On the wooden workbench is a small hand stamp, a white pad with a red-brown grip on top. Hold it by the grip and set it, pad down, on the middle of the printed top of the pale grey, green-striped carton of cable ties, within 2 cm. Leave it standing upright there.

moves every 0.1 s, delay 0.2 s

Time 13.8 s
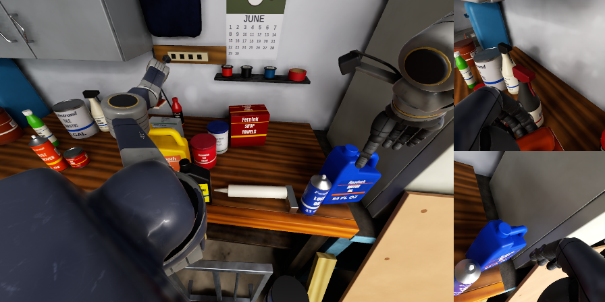C541 R579561320500600500578500562096t515488623i521606624m504606625r487607622l472604602e597536240 L414592453503588547595512471019t514474624i521439625m504440625r487442622l472442609e442556342

L499536498
L500529498500499500500t499484496i500507498
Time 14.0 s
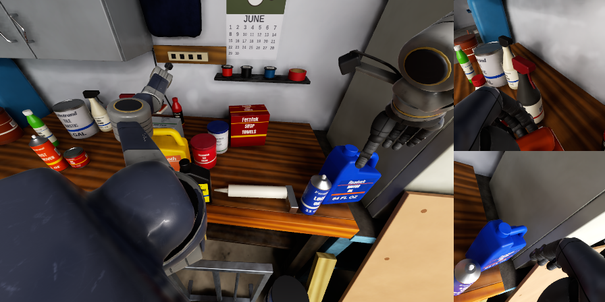C541 R579561320500600500578500562096t515488623i521606624m504606625r487607622l472604602e597536240 L415598454501588547596512474019t514474624i521439625m504440625r487442622l472442609e443558343

L499520497
L499513497
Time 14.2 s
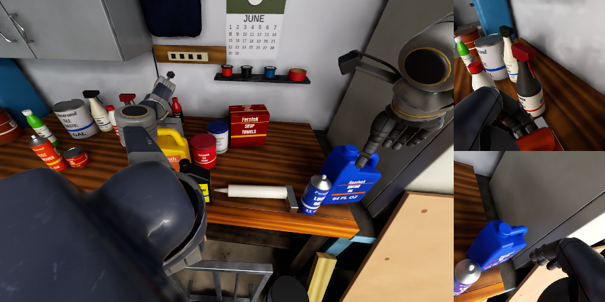C541 R579561320500600500578500562096t515488623i521606624m504606625r487607622l472604602e597536239 L414608454500588547596512476019t514474624i521439625m504440625r487442622l472442609e445564344

L500505497
L501501497
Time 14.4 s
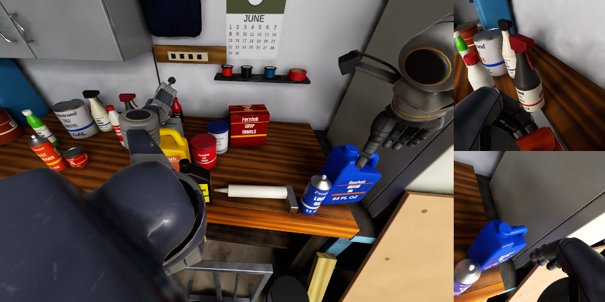C541 R579561320500600500578500562096t515488623i521606624m504606625r487607622l472604602e597536239 L414612454500588547596512476019t514474624i521438625m504440625r487442622l472442609e445565344

hold
hold
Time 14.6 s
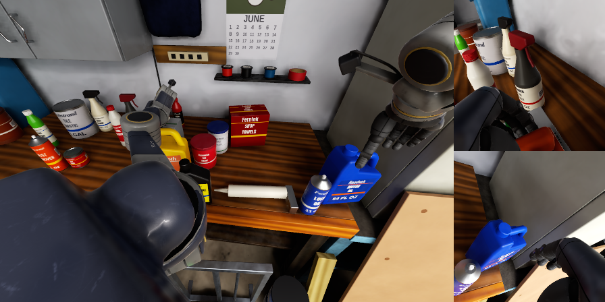C541 R579561320500600500578500562096t515488623i521606624m504606625r487607622l472604602e597536239 L414613454500588547596512477019t514473624i521438625m504440625r487442622l472442609e445566344

Lt499488497i500506498m501503499r501503499
L500499498t500496499i500502499m500501499r500501500
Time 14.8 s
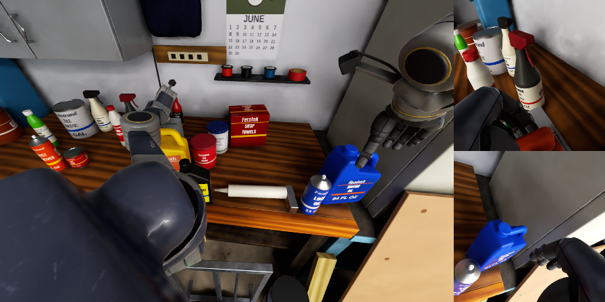C541 R579561320500600500578500562096t515488623i521606624m504606625r487607622l472604602e597536239 L414613454500588547596512477019t514473624i521438625m504440625r487442622l472442609e445566344

Lt500501500i500499500m500499500r500499500l500499500
Lt500502500i500498500m500498500r500498500l500497500
Lt499503500i500497500m500496500r500496500l500496500
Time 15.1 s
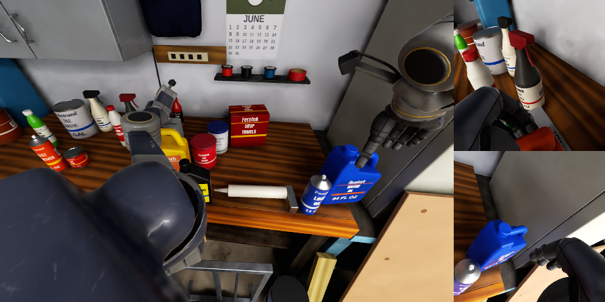C541 R579561320500600500578500562096t515488623i521606624m504606625r487607622l472604602e597536240 L414613454500589547596512477021t515474624i521438625m504440625r487442622l472442609e446566344

Lt500504500i500496500m500495500r500495500l500495500
Lt500510500i500488500m500486500r500485500l500484500
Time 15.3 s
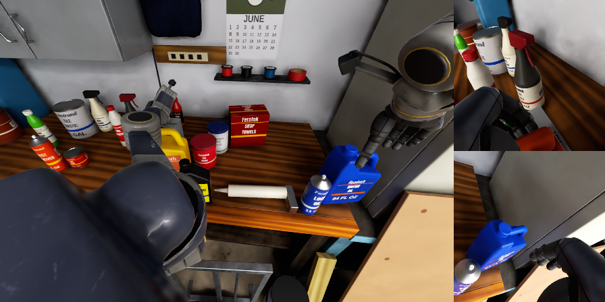C541 R579561320500600500578500562096t515488623i521606624m504606625r487607622l472604602e597536240 L414613454500589547596512477024t515476624i521436625m504438625r487440622l472440609e446566344

L500498497t500510500i500486500m500485500r500477499l500484500
Lt500507500l500487500
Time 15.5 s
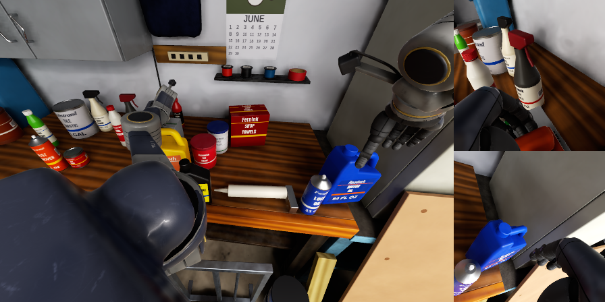C541 R579561320500600500578500562096t515488623i521606624m504606625r487607622l472604602e597536239 L414613454500589547596512476028t514478624i521434625m504435625r487438622l472437610e446566344

Lr500492500l501491499
Lr500501500
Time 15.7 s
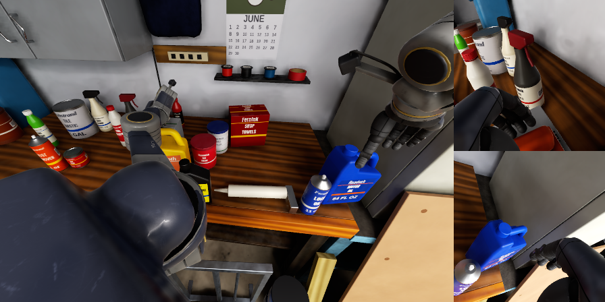C541 R579561320500600500578500562096t515488623i521606624m504606625r487607622l472604602e597536239 L414613454500589547596512476048t514485624i521422625m504422625r487419621l472423610e445566344

hold
Lr500502500
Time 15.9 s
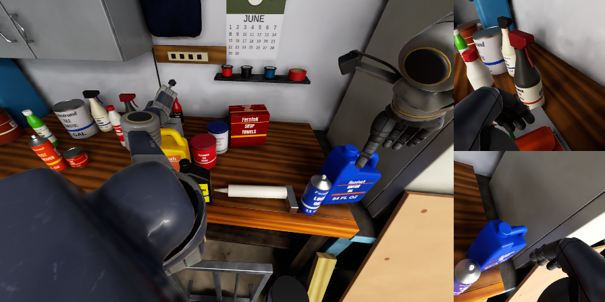C541 R579561320500600500578500562096t515488623i521606624m504606625r487607622l472604602e597536239 L414613454500589547596512477050t514486624i521421625m504421625r487417621l472420609e445566344

L500498498
L500496497
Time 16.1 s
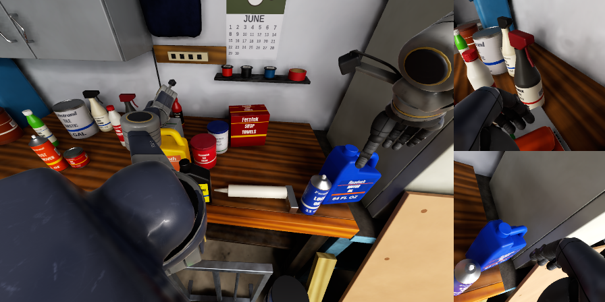C541 R579561320500600500578500562096t515488623i521606624m504606625r487607622l472604602e597536239 L414613454500589547596512477050t514486624i521421625m504421625r487420621l473418609e445566344

L501491497
L500486497
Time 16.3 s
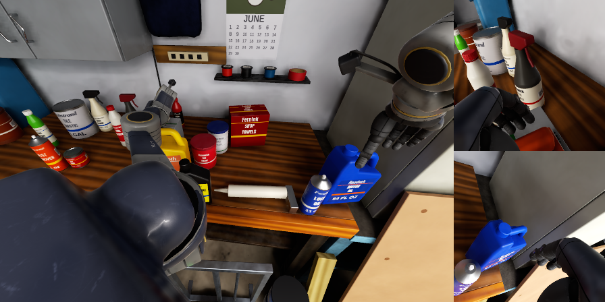C541 R579561320500600500578500562096t515488623i521606624m504606625r487607622l472604602e597536239 L414613454500589547596512477050t514486624i521421625m504421625r487420621l473418609e446566344

L500478497
L500471496e501483500
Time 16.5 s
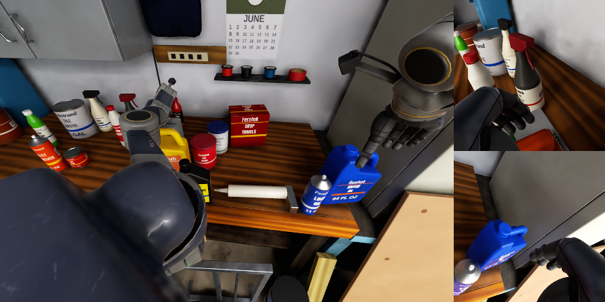C541 R579561320500600500578500562096t515488623i521606624m504606625r487607622l472604602e597536239 L414611454500588547596512476051t514486624i521421625m504421625r487420621l473418609e445565344

L504464493
L507459488
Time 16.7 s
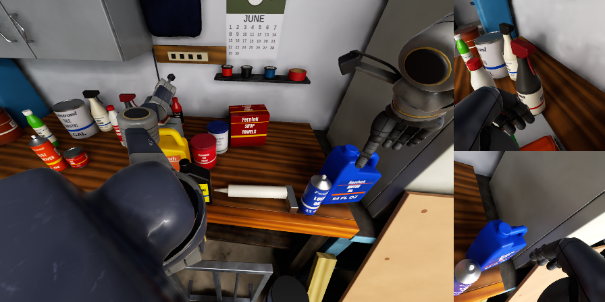C541 R579561320500600500578500562096t515488623i521606624m504606625r487607622l472604602e597536239 L414606454500588547596512476051t515486624i521421625m504421625r487420621l473418609e445563344

L511462484
L512468481
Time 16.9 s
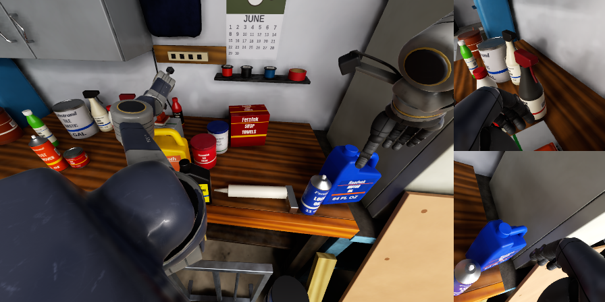C541 R579561320500600500578500562096t515488623i521606624m504606625r487607622l472604602e597536239 L415598452500588547596512477050t515486624i521421625m504421625r487420621l473418609e443558343

L512475483
L510482487
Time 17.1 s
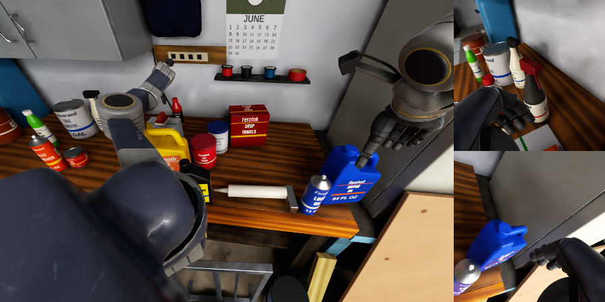C541 R579561320500600500578500562096t515488623i521606624m504606625r487607622l472604602e597536239 L418590449500588547596513477050t515486624i521421625m504421625r487420621l473418609e440552340

L506491492
hold
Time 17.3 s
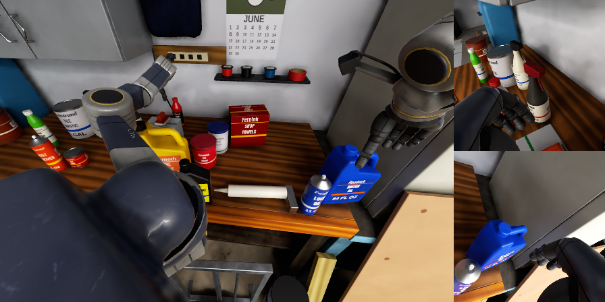C541 R579561320500600500578500562096t515488623i521606624m504606625r487607622l472604602e597536240 L421584446500588547596513477050t515486624i521421625m504421625r487420621l473418609e436547337

hold
hold
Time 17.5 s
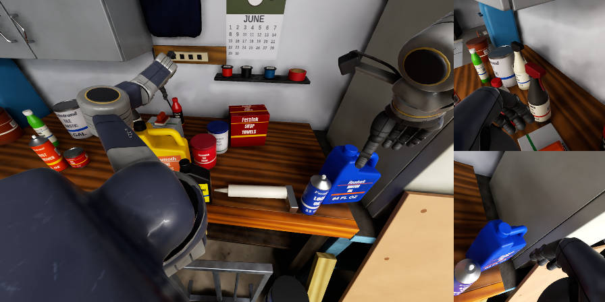C541 R579561320500600500578500562096t515488623i521606624m504606625r487607622l472604602e597536240 L421583445500588547596513477050t515486624i521421625m504421625r487420621l473418609e436547336

hold
hold
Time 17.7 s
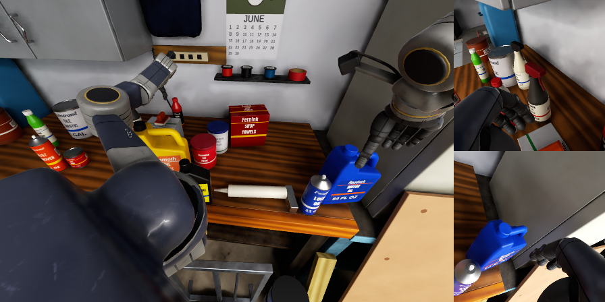C541 R579561320500600500578500562096t515488623i521606624m504606625r487607622l472604602e597536239 L421584445500588547596512477050t515486624i521421625m504421625r487420621l473418609e436547336

hold
hold
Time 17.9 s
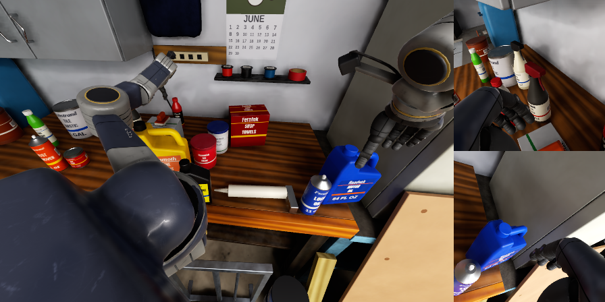C541 R579561320500600500578500562096t515488623i521606624m504606625r487607622l472604602e597536239 L421584445500588547596512477050t515486624i521421625m504421625r487420621l473418609e436547336

hold
hold
